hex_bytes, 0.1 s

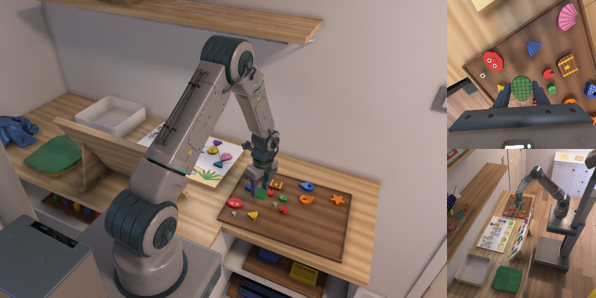R 144 786 821, 1 100 0, 75 0 66, 44. Base. Camera 861, 1 59 80, 100 -2 0

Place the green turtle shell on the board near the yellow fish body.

9597E67F78057FD922AFD800800800
